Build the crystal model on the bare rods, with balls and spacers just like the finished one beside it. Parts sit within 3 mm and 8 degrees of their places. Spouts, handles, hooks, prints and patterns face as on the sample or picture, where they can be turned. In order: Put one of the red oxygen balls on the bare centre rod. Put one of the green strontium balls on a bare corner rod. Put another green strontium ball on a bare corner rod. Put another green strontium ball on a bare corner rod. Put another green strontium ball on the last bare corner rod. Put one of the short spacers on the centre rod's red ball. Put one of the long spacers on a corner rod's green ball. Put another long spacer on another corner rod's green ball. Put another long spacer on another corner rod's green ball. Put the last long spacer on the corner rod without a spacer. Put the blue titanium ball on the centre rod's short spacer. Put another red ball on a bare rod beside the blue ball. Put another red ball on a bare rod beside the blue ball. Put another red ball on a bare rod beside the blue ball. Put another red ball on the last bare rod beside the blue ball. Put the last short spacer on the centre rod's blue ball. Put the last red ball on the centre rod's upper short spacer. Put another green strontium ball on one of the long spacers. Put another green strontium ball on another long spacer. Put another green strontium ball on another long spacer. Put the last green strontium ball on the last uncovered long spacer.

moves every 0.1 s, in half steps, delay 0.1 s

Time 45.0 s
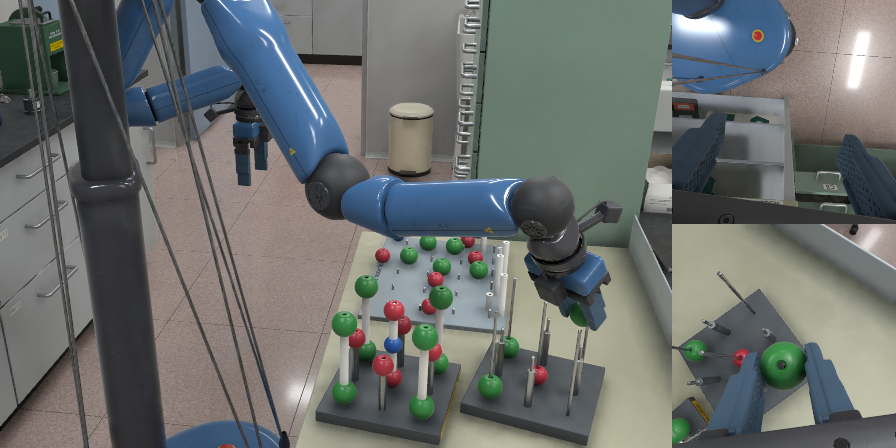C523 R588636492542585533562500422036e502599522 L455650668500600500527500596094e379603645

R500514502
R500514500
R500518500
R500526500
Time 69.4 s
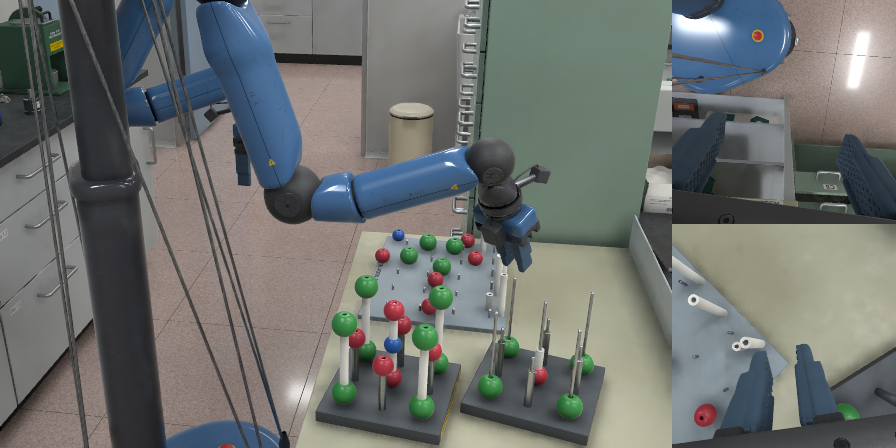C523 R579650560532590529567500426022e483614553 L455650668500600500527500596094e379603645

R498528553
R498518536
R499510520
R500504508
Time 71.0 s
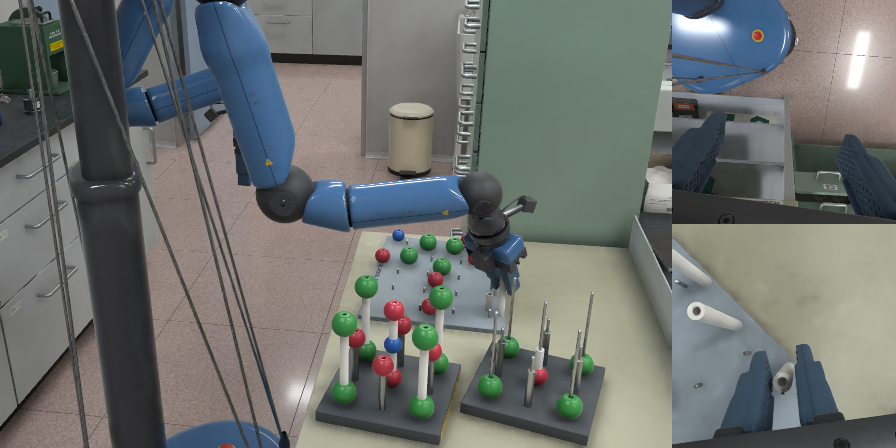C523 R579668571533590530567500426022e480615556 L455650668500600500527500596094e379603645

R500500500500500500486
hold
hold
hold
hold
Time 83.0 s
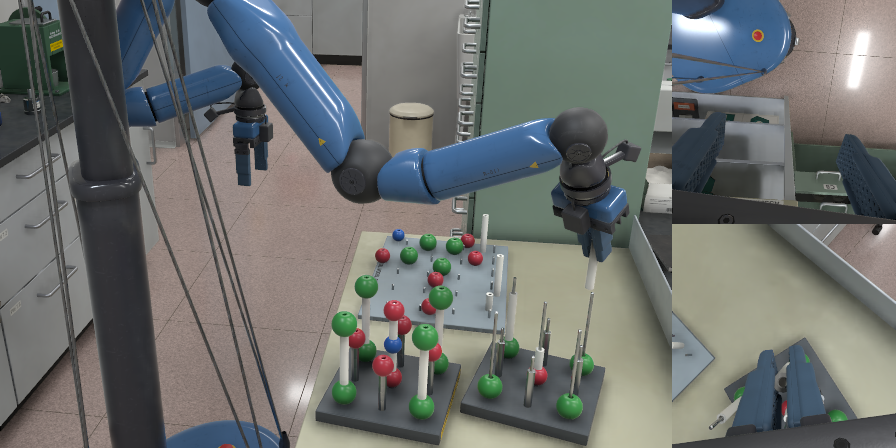C523 R601627522532590530568500426012e511598535 L455650668500600500527500596094e379603645

R502494490
R500498498
hold
hold
R500506502
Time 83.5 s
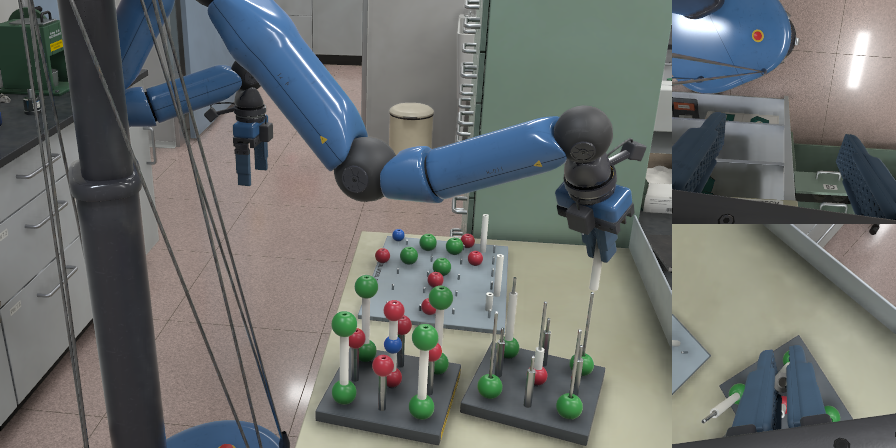C523 R601626520532590530568500426012e512596533 L455650668500600500527500596094e379603645

R500512502
R500514502
R500512502
R500518500
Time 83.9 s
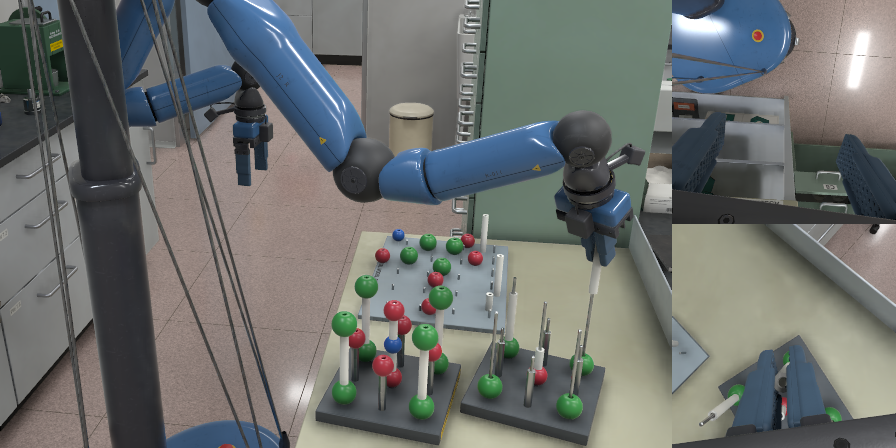C523 R601628520532590530567500426012e512597533 L455650668500600500527500596094e379603645

R500528500
R500540500
R500552500
R500566500
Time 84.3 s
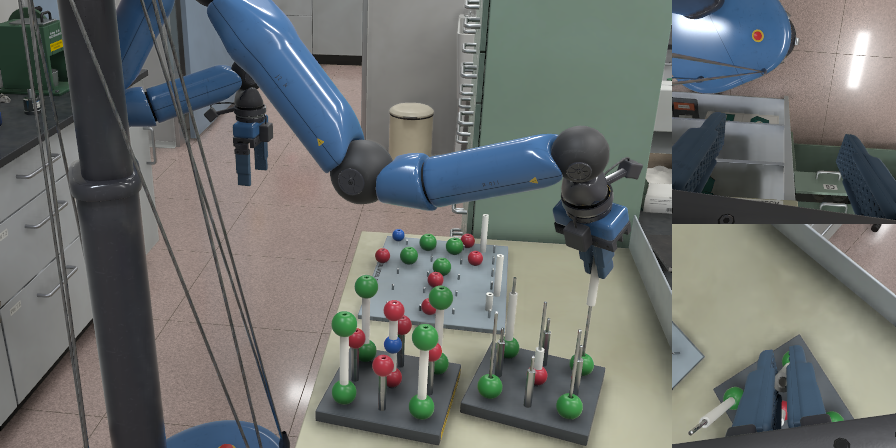C523 R601634520532590530568500426012e511598534 L455650668500600500527500596094e379603645

R500574500
R500568500
R500556500
R500540500
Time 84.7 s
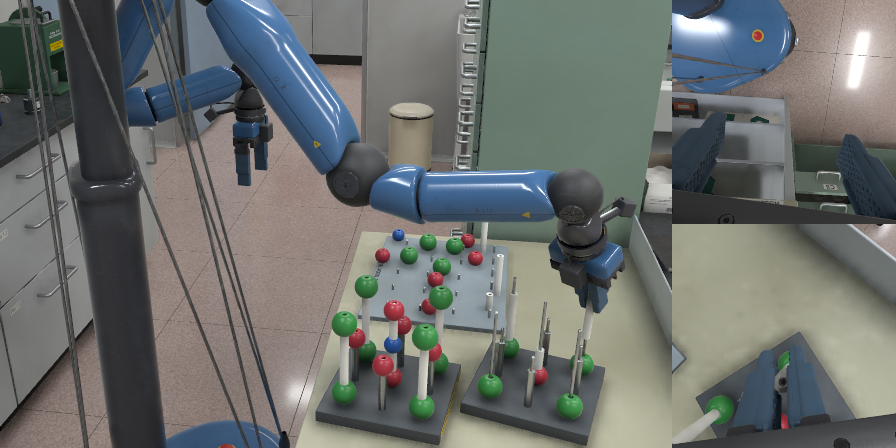C523 R601649520532590530568500426012e509599535 L455650668500600500527500596094e379603645

R500526500498500500511
R500512500
R500504500
hold
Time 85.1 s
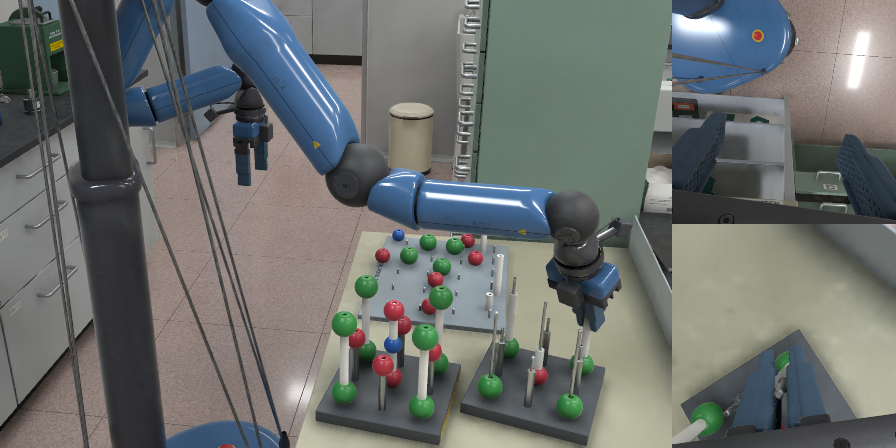C523 R601656520532590529568500426012e509599535 L455650668500600500527500596094e379603645

R500500500
hold
hold
hold
R500486502
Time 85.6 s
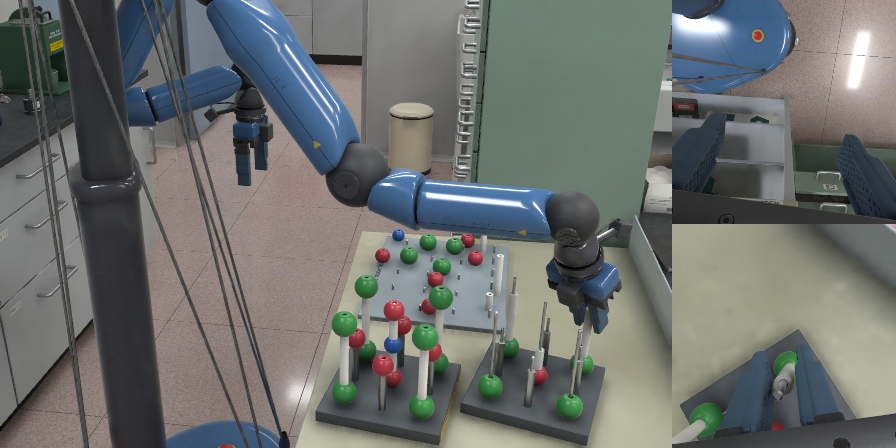C523 R601656520532590529568500426023e509599535 L455650668500600500527500596094e379603645

R500472502
R500448500
R498430500
R499424504
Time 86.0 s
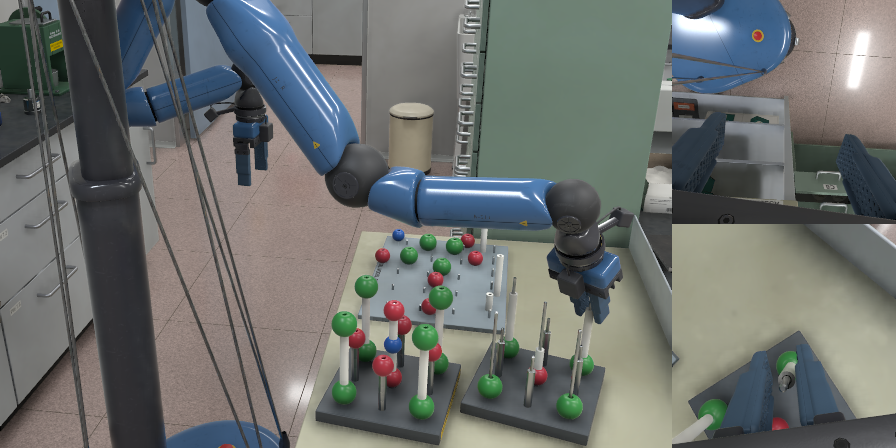C523 R601650521533590529568499426023e509599535 L455650668500600500527500596094e379603645

R497432512502500500500
R494450534
R492472558
R489492580500498498500
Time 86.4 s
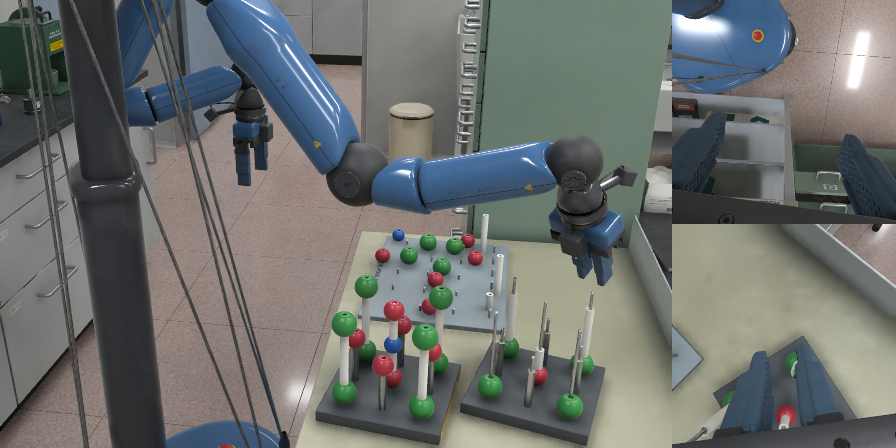C523 R601635524533590530567500426023e509600536 L455650668500600500527500596094e379603645

R484506595502498499500
R482516603502498499500
R484520603502498499500
R484520601502498499500
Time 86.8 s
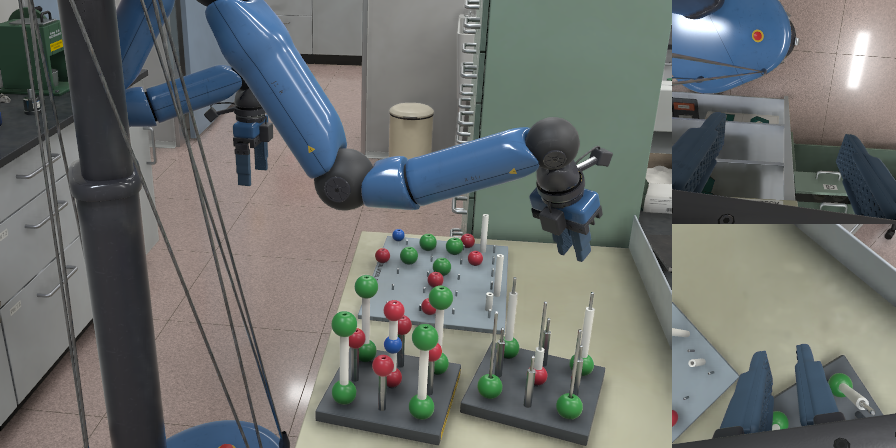C523 R598636544533589531568500427023e503605545 L455650668500600500527500596094e379603645

R484520601503498497500
R482522603503498497500
R482520601502498499500
R484520601502498499500
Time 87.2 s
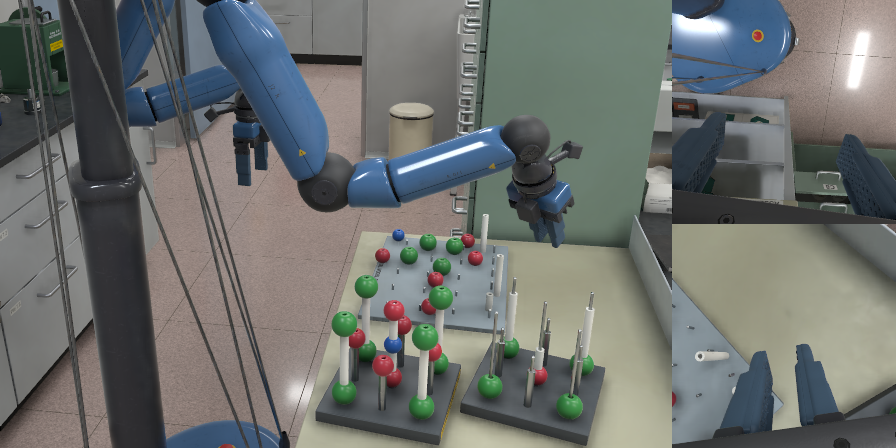C523 R594641567535588532569499428023e496609554 L455650668500600500527500596094e379603645

R484520601503498497500
R482520601503498497500
R484520601504498499500
R484520601504498499500
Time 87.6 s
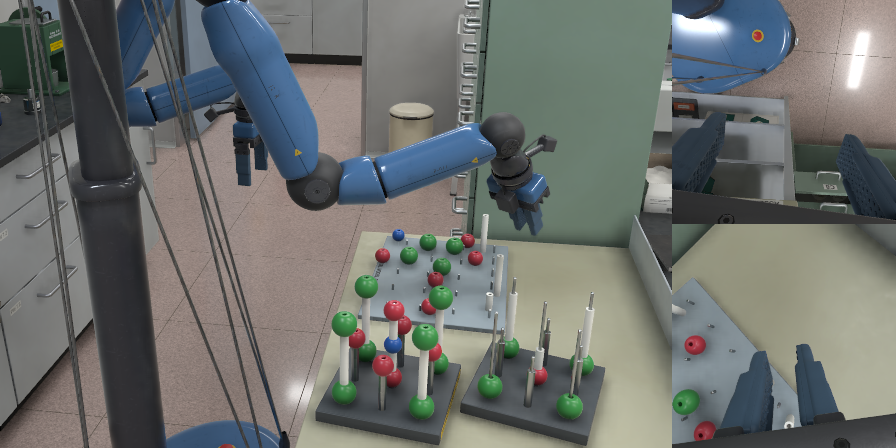C523 R590645589536587534570499429023e492611560 L455650668500600500527500596094e379603645

R484520601502498499500
R482520601502496499500
R482520601
R483518599502498499500
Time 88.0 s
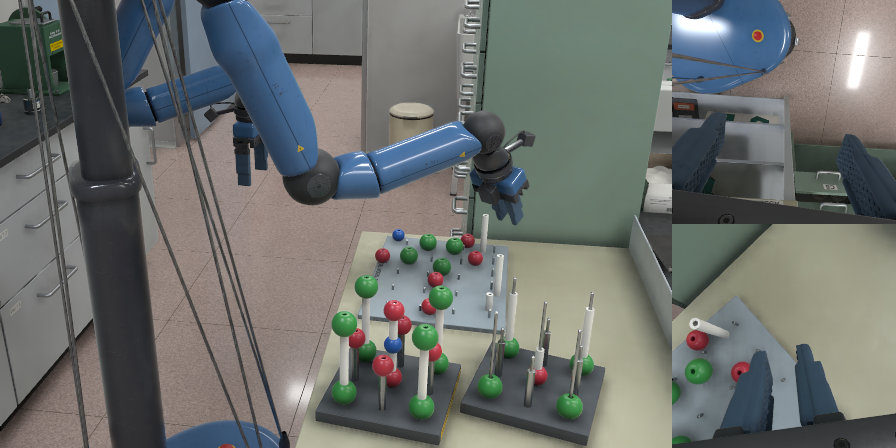C523 R587650612536586537572500430023e490611567 L455650668500600500527500596094e379603645

R484518593
R487514579502500499500
R492510562
R493508539500498498500
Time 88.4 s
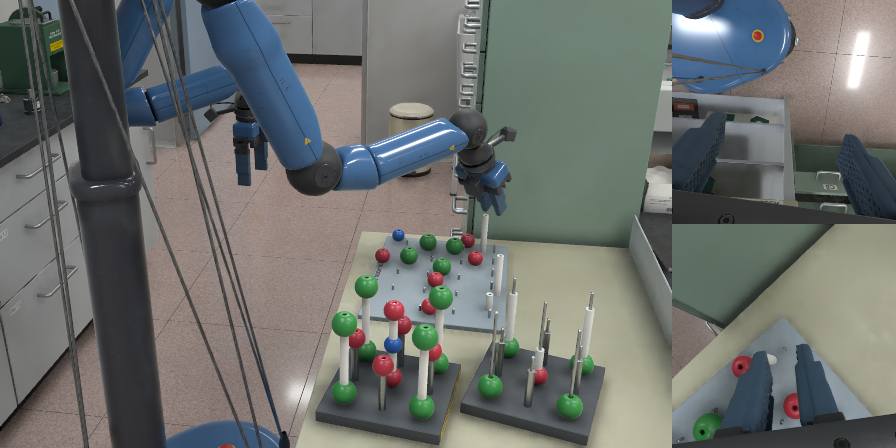C523 R583654633536585538572500431023e491610574 L455650668500600500527500596094e379603645

R496504524
R497502512
hold
hold
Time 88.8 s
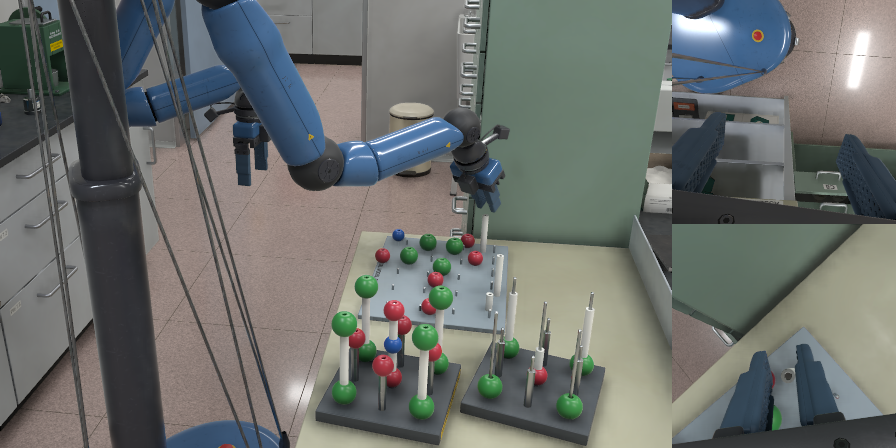C523 R582655639537585538573500431023e492609576 L455650668500600500527500596094e379603645

R499506498
R499516496
R499528498
R500536498
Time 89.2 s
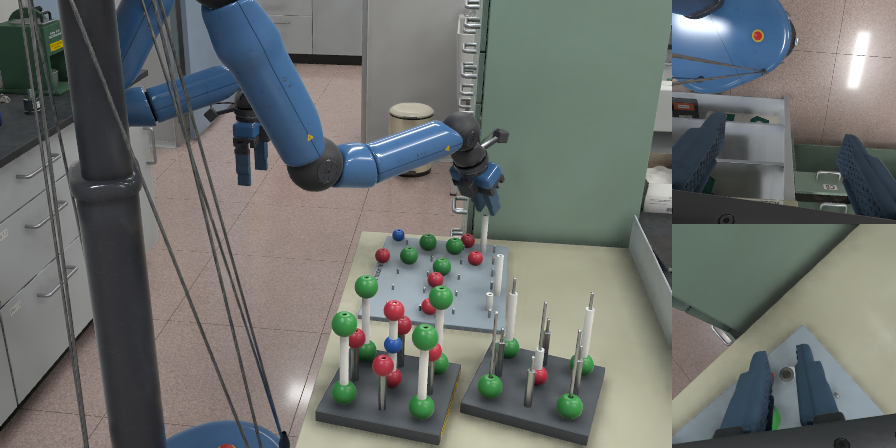C523 R582658639537585538573500431023e492609576 L455650668500600500527500596094e379603645

R500536500
R500530500
R500520500
R500510500
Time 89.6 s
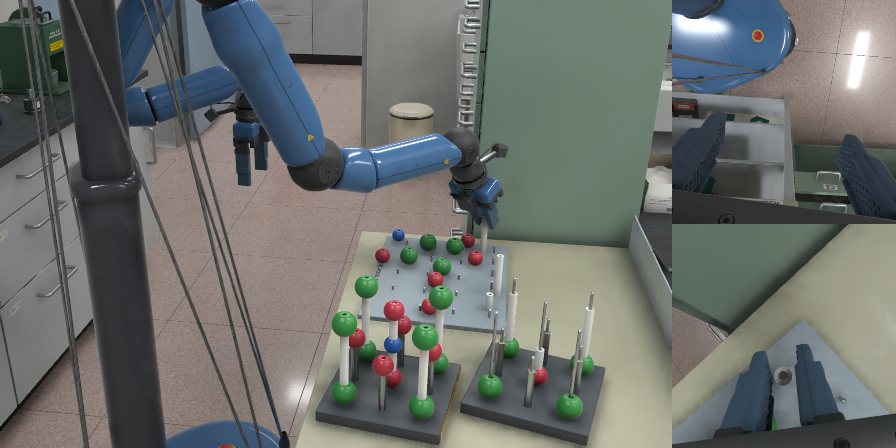C523 R582666639536585538573500431023e492609576 L455650668500600500527500596094e379603645

hold
hold
R500500500500500500486
hold
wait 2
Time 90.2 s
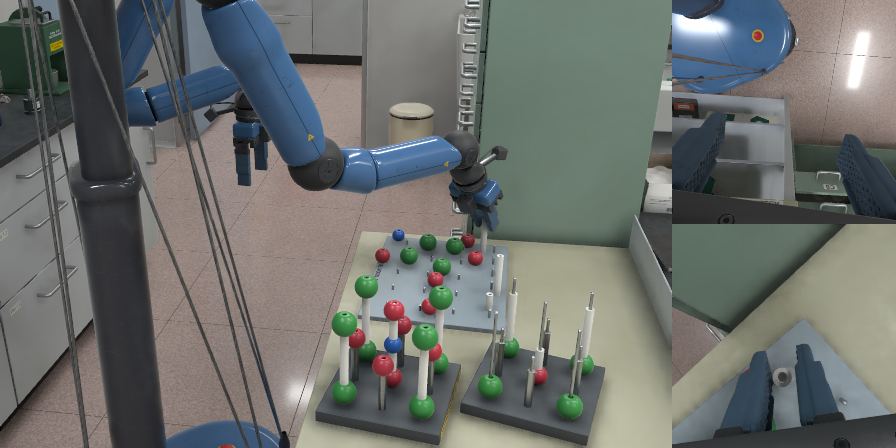C523 R582666639537585538573500431020e492609576 L455650668500600500527500596094e379603645

hold
hold
R499500498500500500496
hold
R500500500
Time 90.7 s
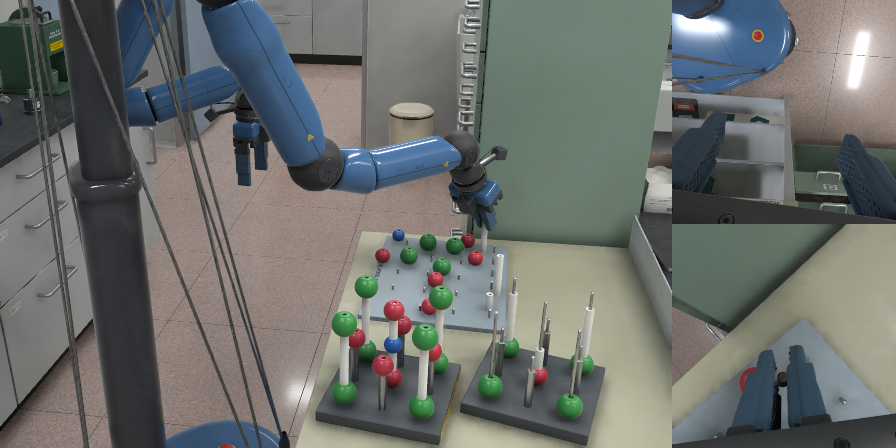C523 R582666639537585538573500431012e492609576 L455650668500600500527500596094e379603645

hold
hold
R500488500
R500474498
R499456485500502500500
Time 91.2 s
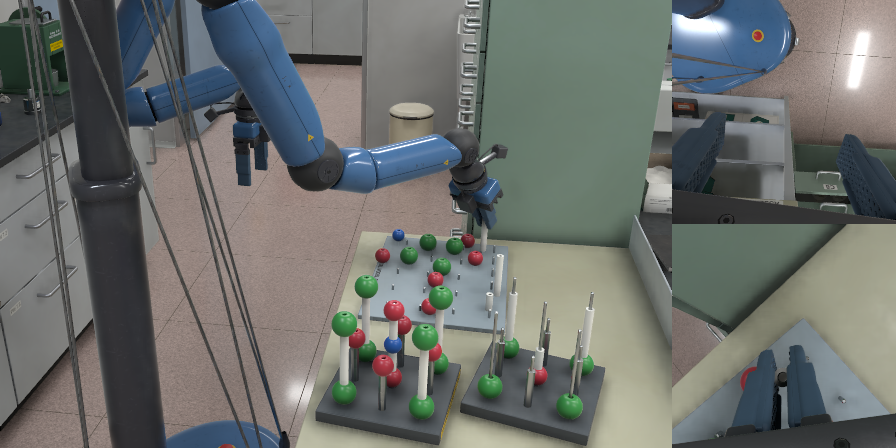C523 R582665639537585538573500431012e492609576 L455650668500600500527500596094e379603645

R495444470500504500500
R491444444500504500500
R486452421500504500500
R487462407500504500500
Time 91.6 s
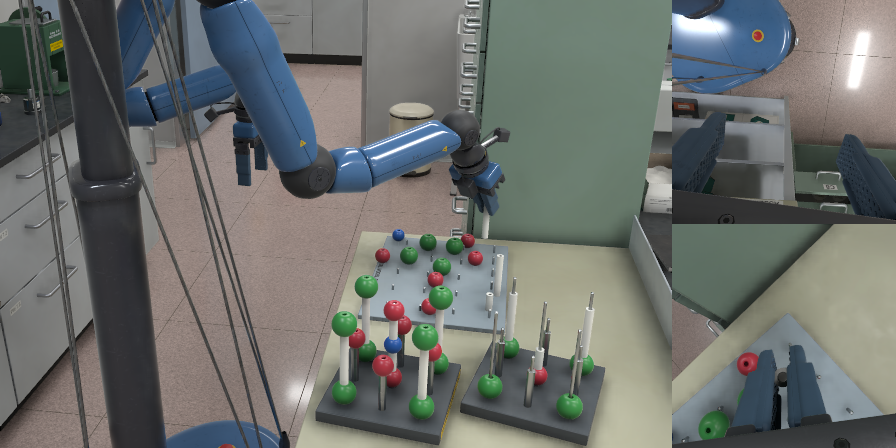C523 R581653629538585537571499429012e489611572 L455650668500600500527500596094e379603645

R487472400500504500500
R485478400500506500500
R485478400500506500500
R487478400500506502500
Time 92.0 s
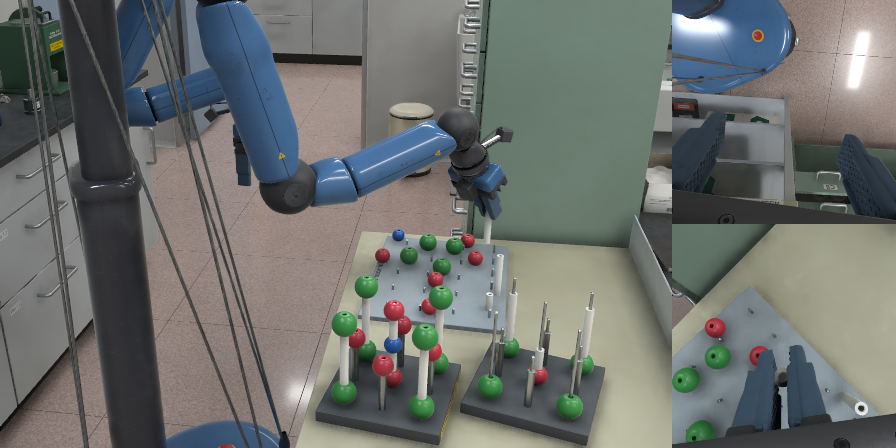C523 R577647607539585536568500427012e481615564 L455650668500600500527500596094e379603645

R487478400500508502500
R485480400500508500500
R485480400498506500500
R485478398498506500500
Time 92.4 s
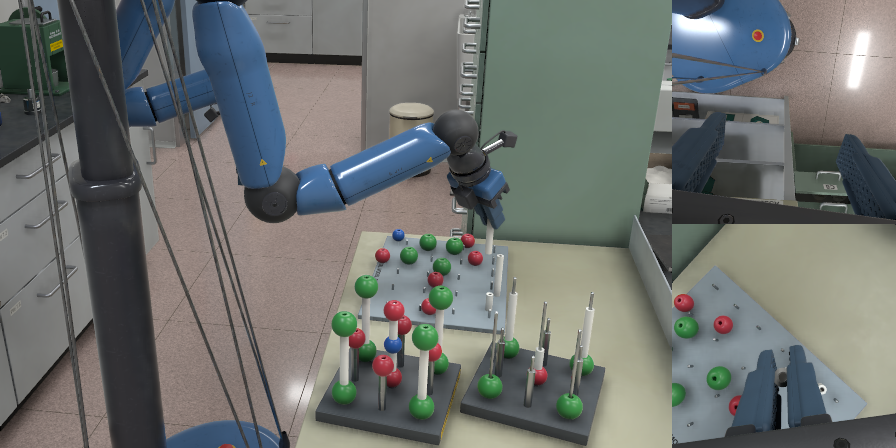C523 R574642585541585534564500423012e475616559 L455650668500600500527500596094e379603645

R487478398500508500500
R485478398500508500500
R485478400500506500500
R487478400500506502500
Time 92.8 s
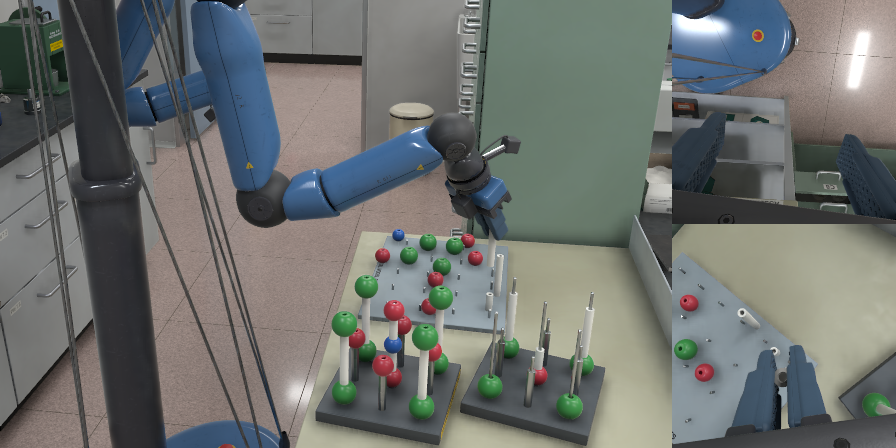C523 R570637562543584532560500420012e472617555 L455650668500600500527500596094e379603645

R487478400498508501500
R487478400498508500500
R487478400500506500500
R485478398500506500500
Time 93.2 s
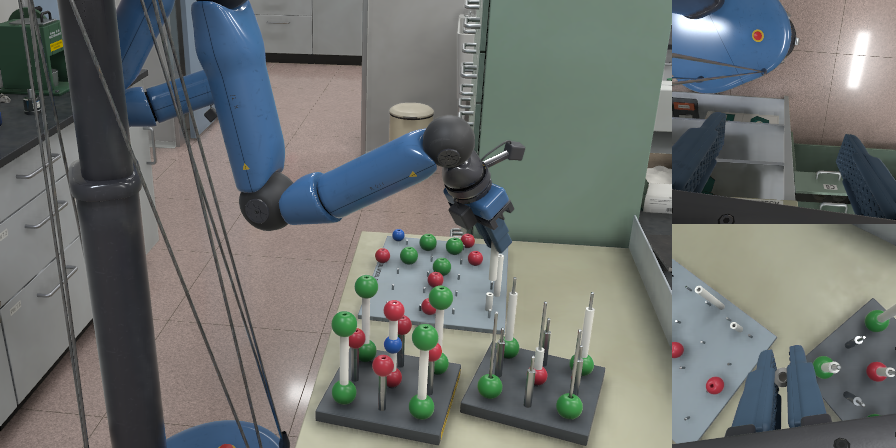C523 R567632540545584530555500417012e474616551 L455650668500600500527500596094e379603645

R485478400
R486478402498504501500
R487480408498506501500
R489484423
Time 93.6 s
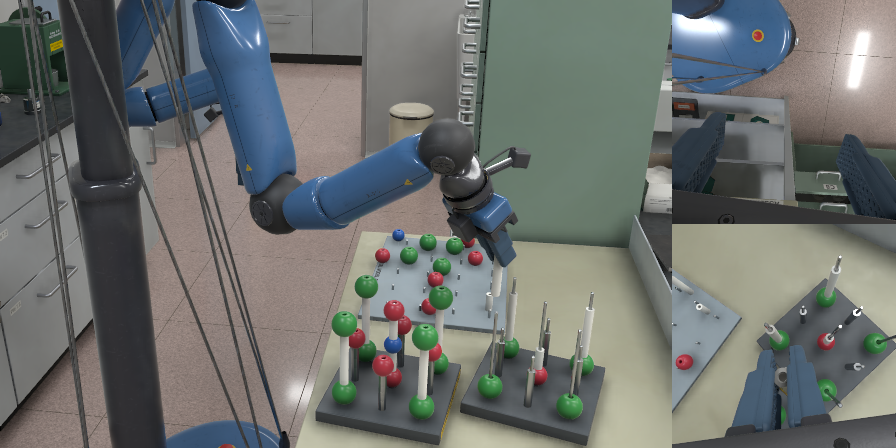C523 R564627518545585528552500415012e479615543 L455650668500600500527500596094e379603645

R492486440500502500500
R493490459500502500500
R495494476
R498496489
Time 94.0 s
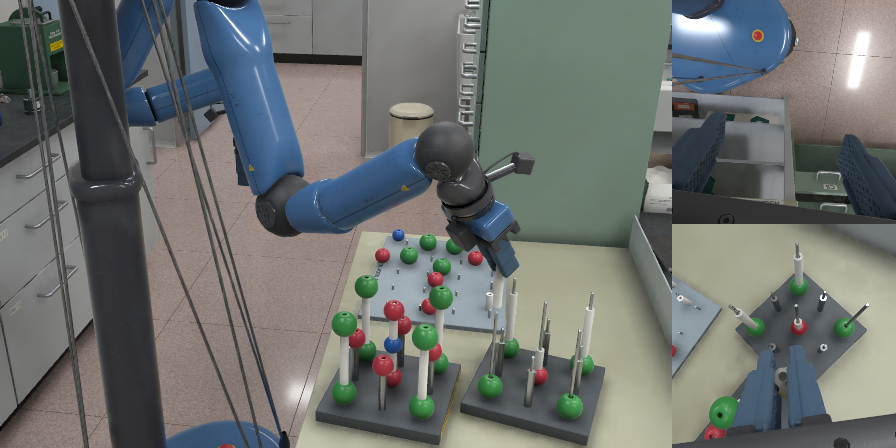C523 R562624506546585527551500414012e482612537 L455650668500600500527500596094e379603645

R500498498
hold
hold
R500506502
R500514502
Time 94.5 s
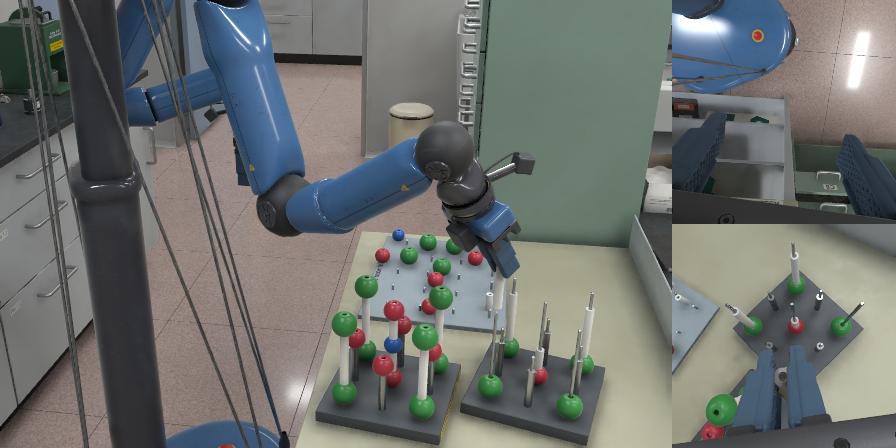C523 R562624505546585527551500414012e482612536 L455650668500600500527500596094e379603645

R500514500
R500514500
R500518500
R502528500
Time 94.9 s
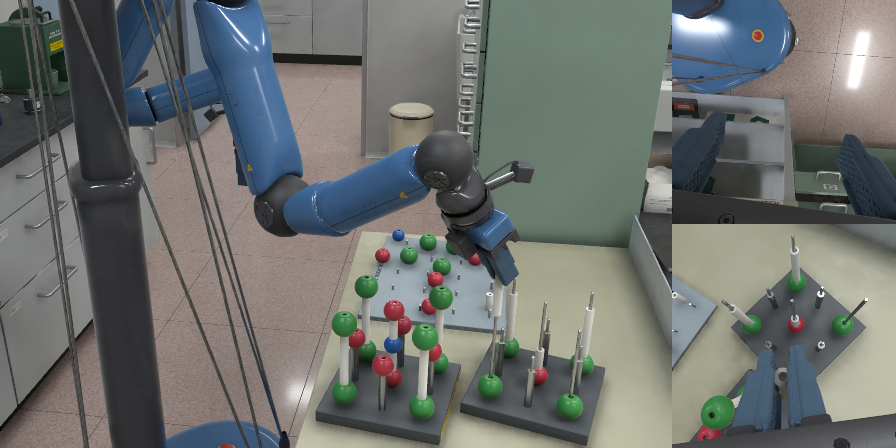C523 R562628505546585527551500414012e481613537 L455650668500600500527500596094e379603645

R502540500
R500552500
R500566500
R500574500
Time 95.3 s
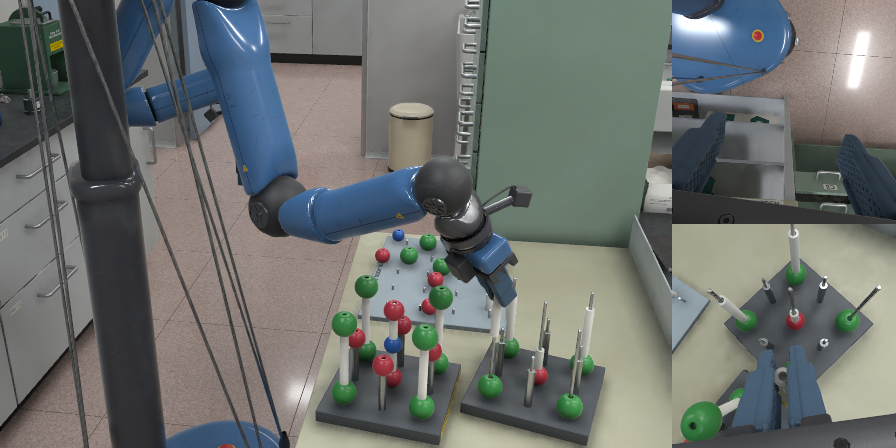C523 R562638505546585527551500414012e479614539 L455650668500600500527500596094e379603645

R500570500
R500558500
R500540500
R500526500500500500511
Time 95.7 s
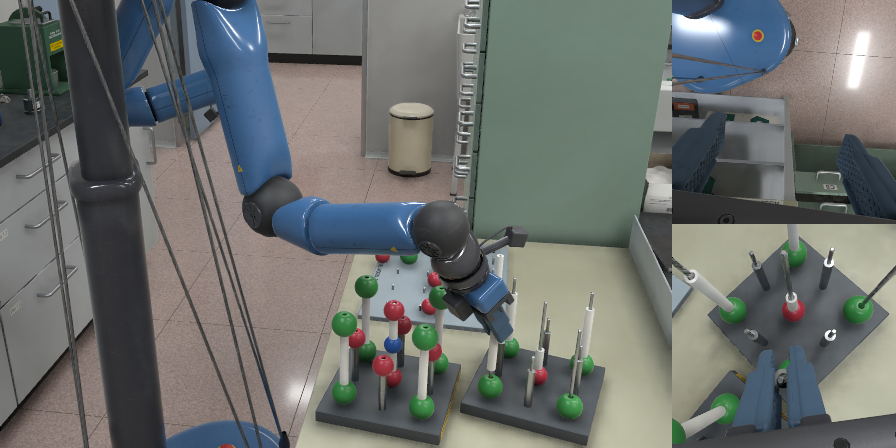C523 R562652505546585527551500414012e476615541 L455650668500600500527500596094e379603645

R500514500
hold
hold
hold
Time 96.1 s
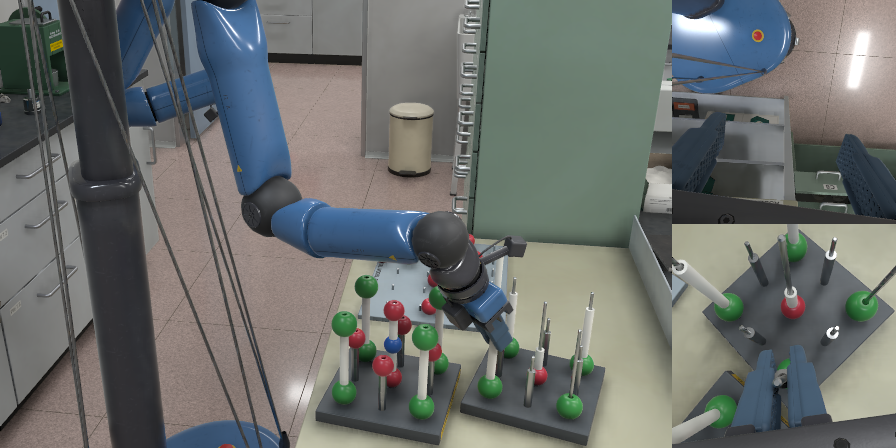C523 R562655505546585527551500414020e475615542 L455650668500600500527500596094e379603645

hold
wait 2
R500488500
R500472500
R500446500
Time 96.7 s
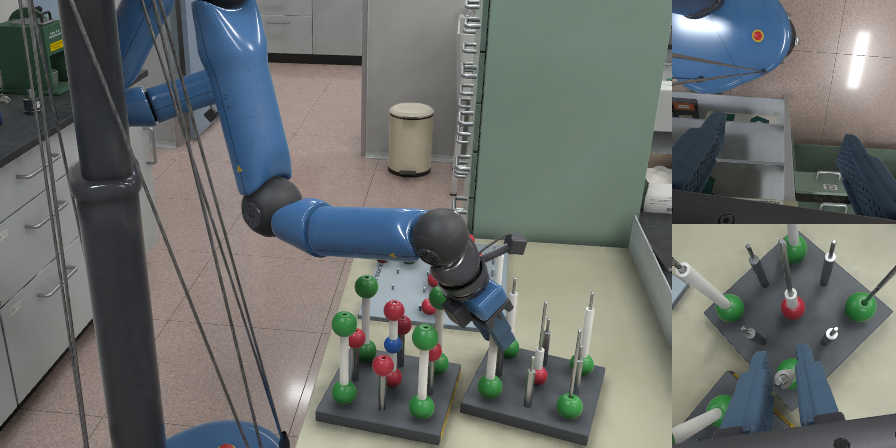C523 R562653505546585527551500414023e476615542 L455650668500600500527500596094e379603645

R500424502
R502418511
R505424524
R512444546
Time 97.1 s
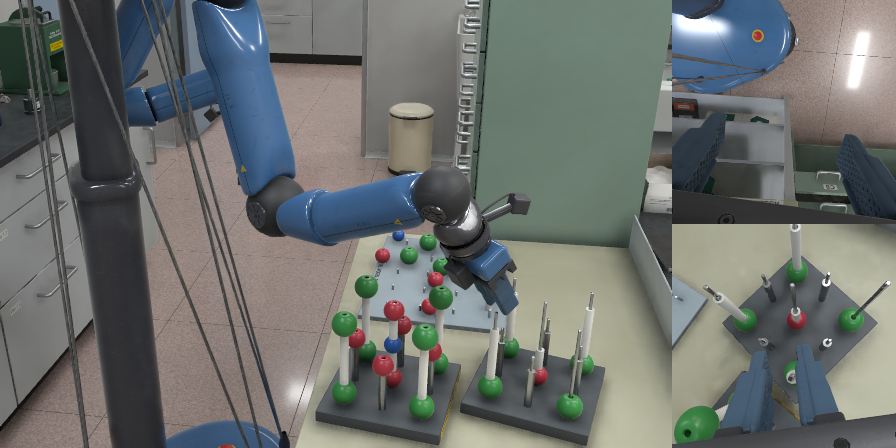C523 R562637507546585527551500414023e478614540 L455650668500600500527500596094e379603645

R515466567
R518490587500500500500
R522510598
R523524600
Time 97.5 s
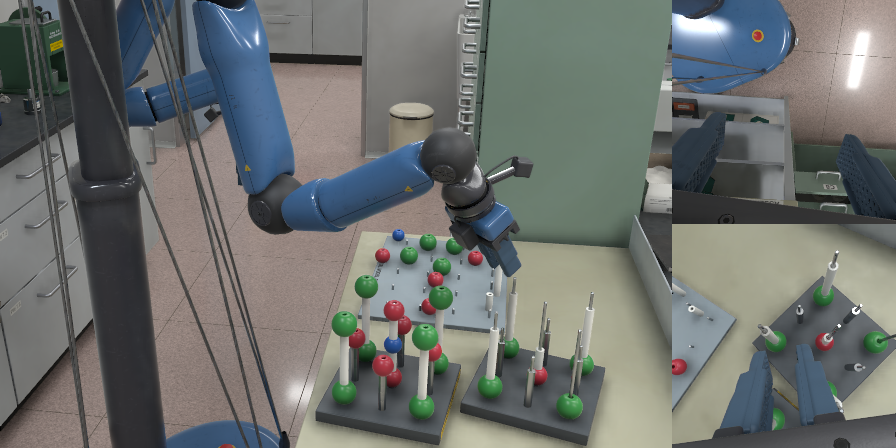C523 R566631523546585526551500414023e478615544 L455650668500600500527500596094e379603645

R522532598
R520536597
R520536597
R522536596
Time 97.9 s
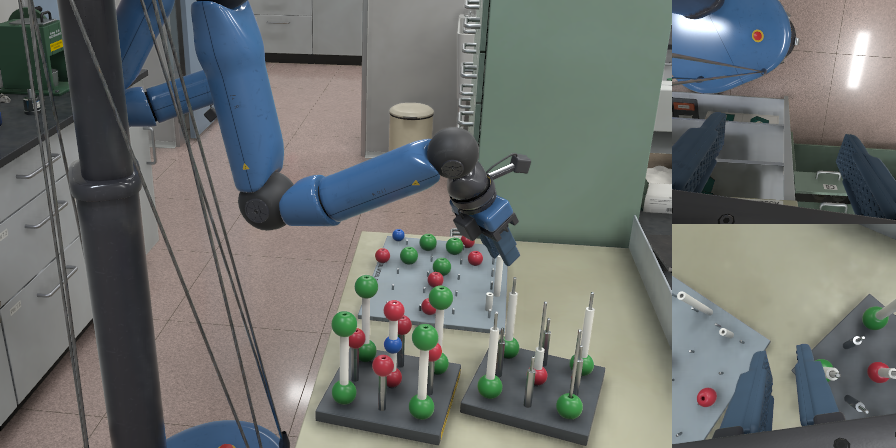C523 R571639545546585526551500414023e473616551 L455650668500600500527500596094e379603645

R522536596
R522536596
R521536595
R521534595
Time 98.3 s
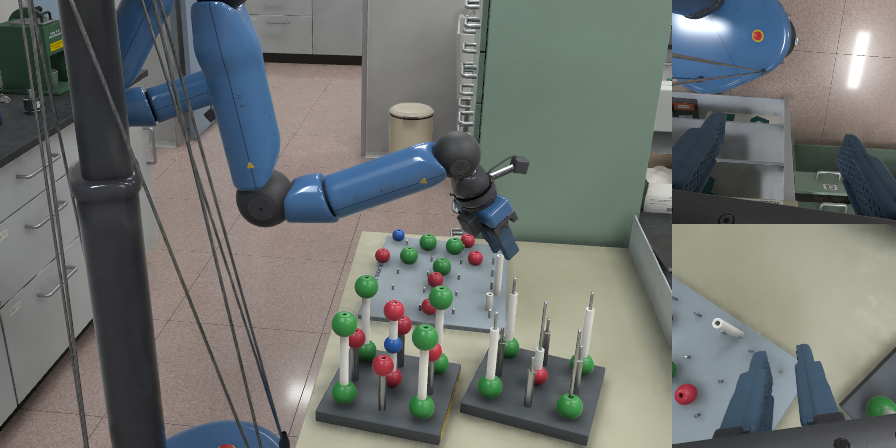C523 R576647567546585526551500414023e472617555 L455650668500600500527500596094e379603645

R522532589
R517528576
R513522559
R509514539
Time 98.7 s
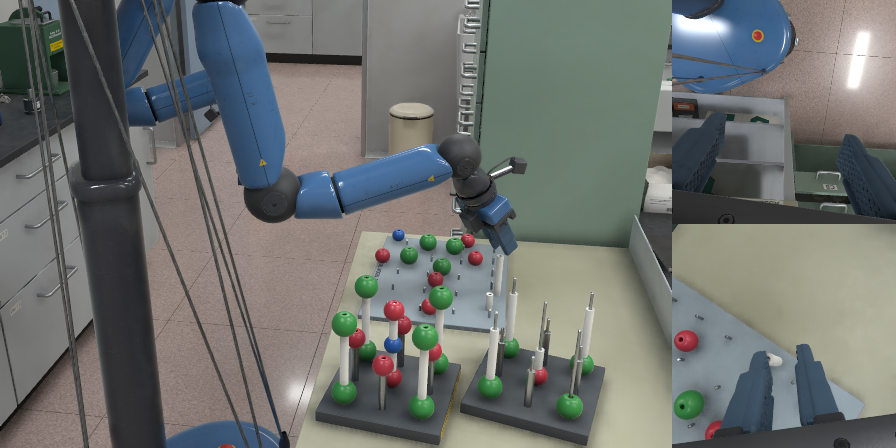C523 R580654585546585526551500414023e474616559 L455650668500600500527500596094e379603645

R507508524
hold
R500500502
hold
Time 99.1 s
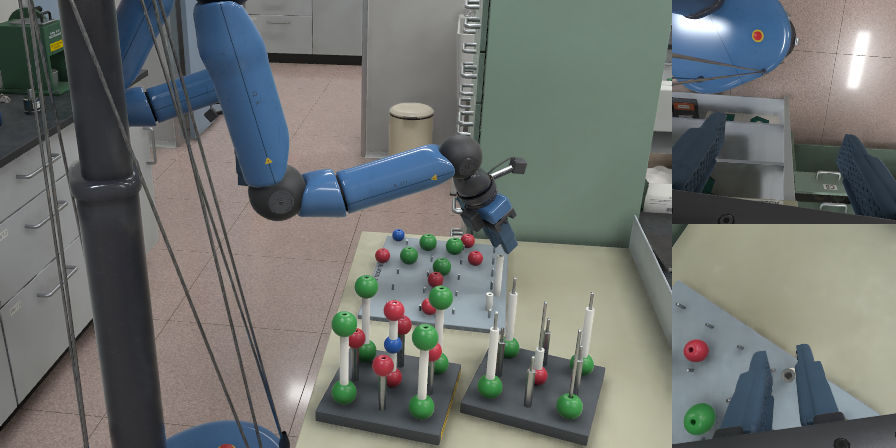C523 R581655590546585527551500414023e476616560 L455650668500600500527500596094e379603645

hold
R500506498
R500516498
R500530498
R500538498
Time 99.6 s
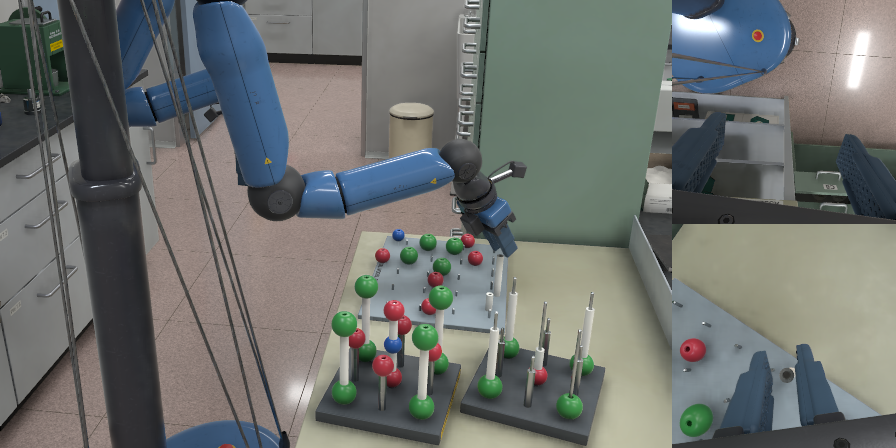C523 R581658590546585527551500414023e476616560 L455650668500600500527500596094e379603645

R498536500
R500528500
R500518500
R500510500
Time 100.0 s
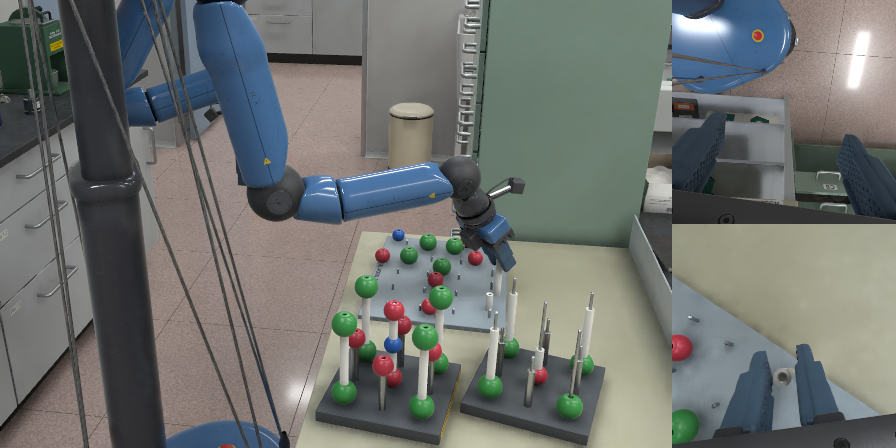C523 R581665590546585527551500414023e476616560 L455650668500600500527500596094e379603645

hold
hold
R500500500500500500486
hold
hold
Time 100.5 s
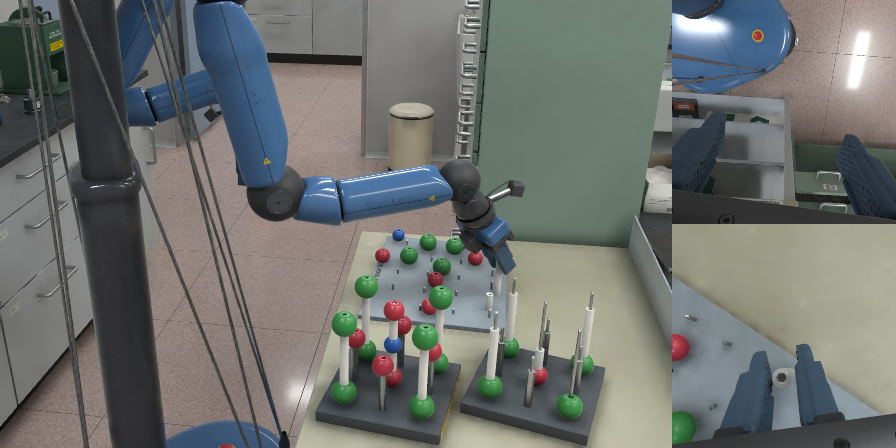C523 R581666590546585527551500414023e476616560 L455650668500600500527500596094e379603645

hold
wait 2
R498500500500500500497
hold
R500500500
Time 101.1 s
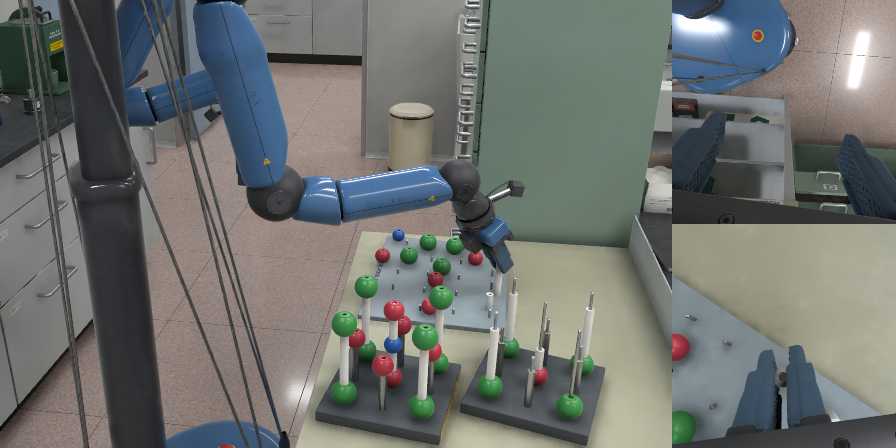C523 R581666590546585527551500414012e476616560 L455650668500600500527500596094e379603645

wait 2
R500488500
R501474496
R502460482
R502452466
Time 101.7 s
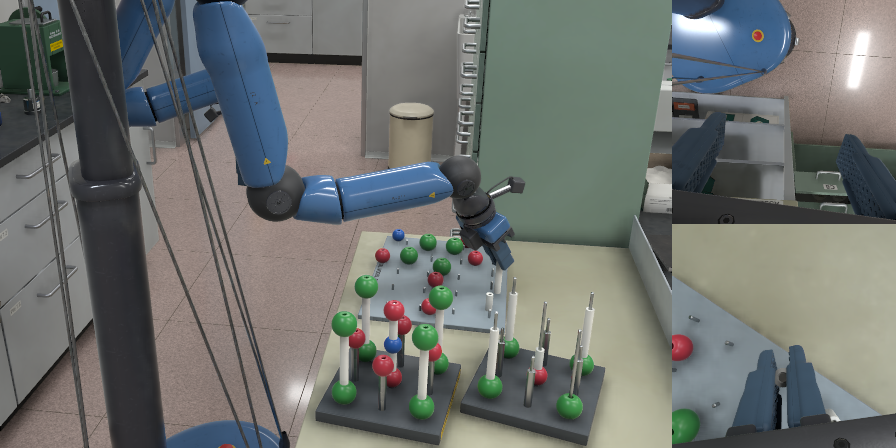C523 R581664589546585527551500414012e476616560 L455650668500600500527500596094e379603645

R504452439
R507456417
R510460408
R508464405
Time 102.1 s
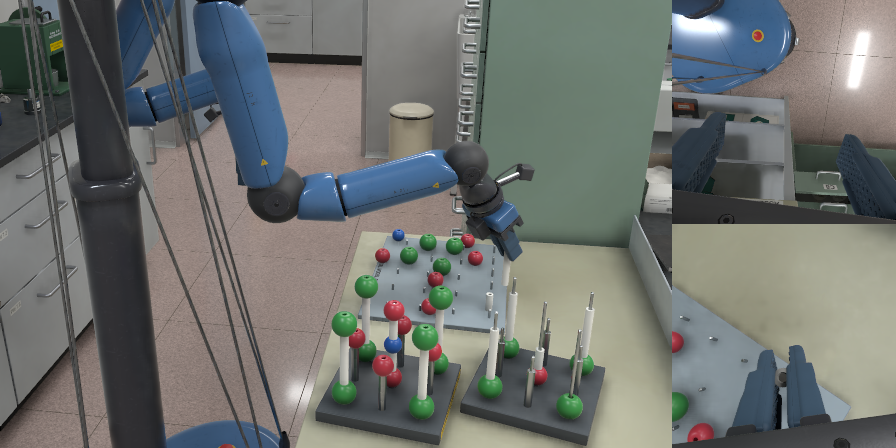C523 R582653577546585527551500414012e476616557 L455650668500600500527500596094e379603645

R509466403
R509466403
R508468405
R508468405
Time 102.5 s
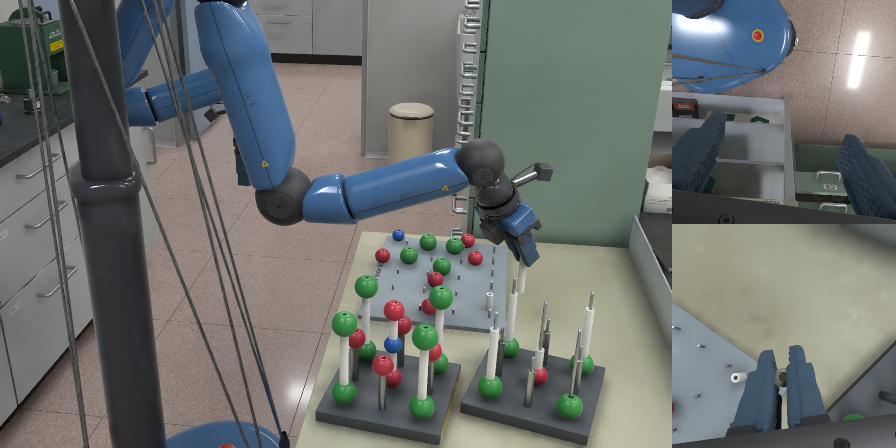C523 R584646555546585527551500414012e481615553 L455650668500600500527500596094e379603645

R508468405
R509466403
R509466403
R509466403
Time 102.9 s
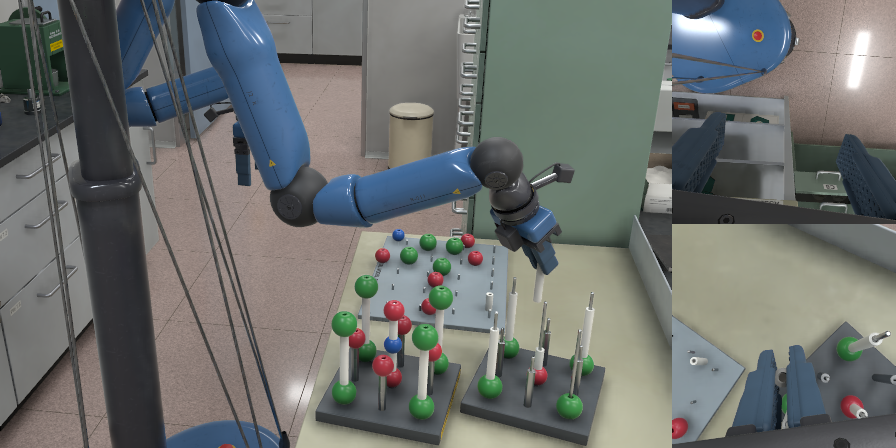C523 R586638534546585527551500414012e488612545 L455650668500600500527500596094e379603645

R508466405
R508466405
R508468407
R508470414
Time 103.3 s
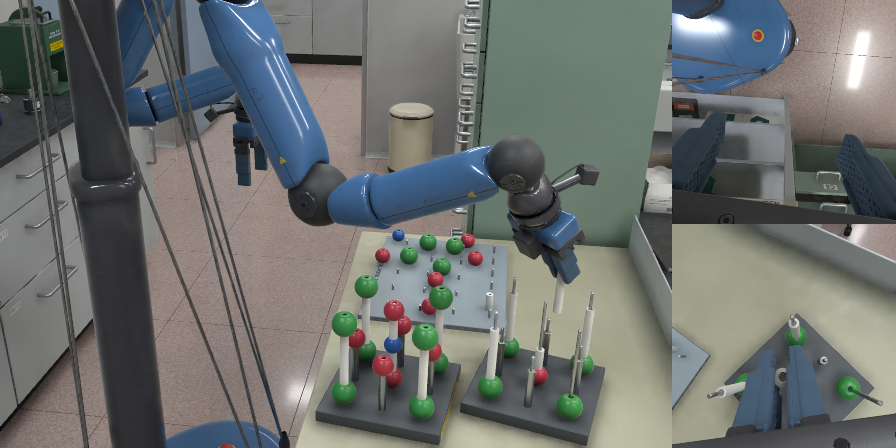C523 R588631512546585527551500414012e495607535 L455650668500600500527500596094e379603645

R507474428
R505480444
R503486462
R501490478
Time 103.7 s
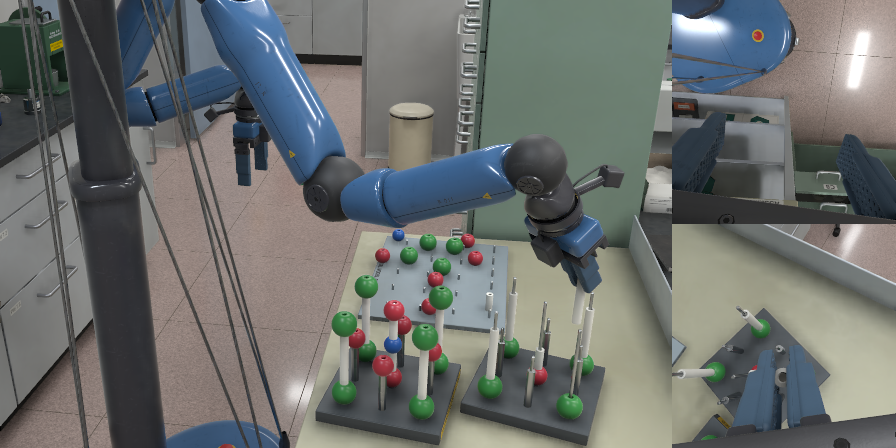C523 R589625496546585527551500414012e501601525 L455650668500600500527500596094e379603645

R500496490
hold
hold
hold
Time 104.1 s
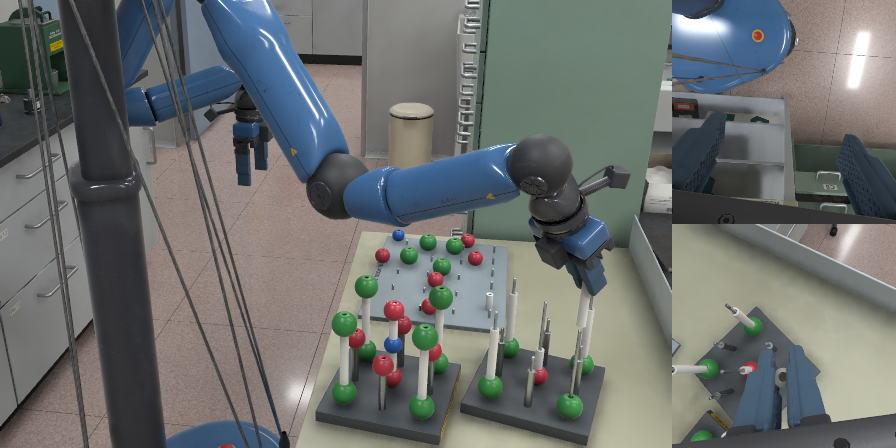C523 R589624493546585527551500414012e502599523 L455650668500600500527500596094e379603645

R500504502
R500510502
R500514500
R500514500
R500518500
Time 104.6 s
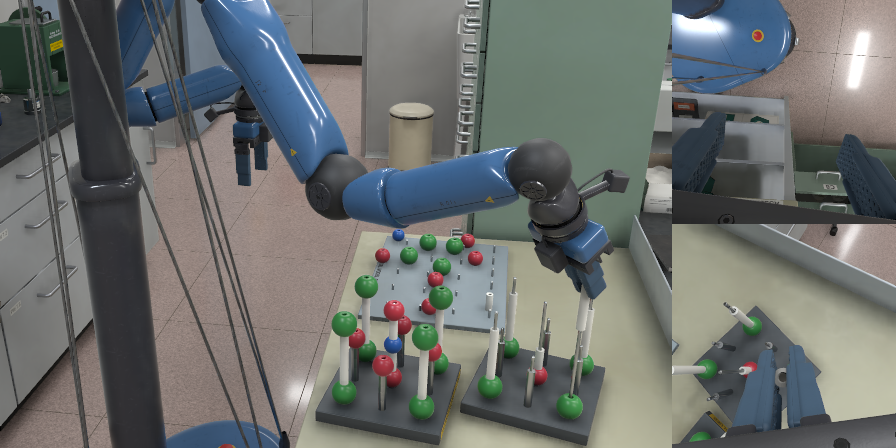C523 R589626493546585527551500414012e502600524 L455650668500600500527500596094e379603645

R498528500
R498540500
R500552500
R500566500
